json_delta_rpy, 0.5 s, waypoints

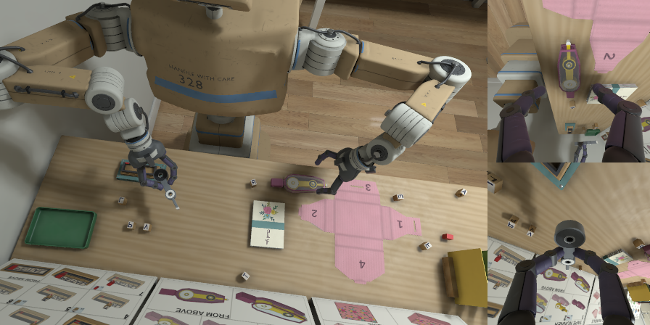R 369 -105 925, 37 28 -89, -60 80 0, 12, tips 0 -15 145, 0 14 146. L 281 343 891, 3 -40 -92, 100 6 0, 76, tips 0 47 146, 0 -46 146. Base. Camera 594 113 1693, -38 -1 -92, -11 99 4

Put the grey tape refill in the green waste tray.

{"right": {"position": {"x": 67.6, "y": -64.2, "z": -7.9}, "rotation": {"roll": -0.1, "pitch": 0.0, "yaw": -34.8}, "grip": 0.00, "thumb": {"thumb_x": 0.0, "thumb_y": 13.3, "thumb_z": -5.5}, "index": {"index_x": 0.0, "index_y": -19.8, "index_z": -9.5}}, "left": {"position": {"x": -0.5, "y": 1.1, "z": -0.8}, "rotation": {"roll": 0.1, "pitch": 0.2, "yaw": -0.1}, "grip": 0.61, "thumb": {"thumb_x": 0.0, "thumb_y": -0.1, "thumb_z": 0.0}, "index": {"index_x": 0.0, "index_y": -0.2, "index_z": 0.0}}, "base": {"forward": 0.0, "left": 0.1, "turn_left": 0.0}}
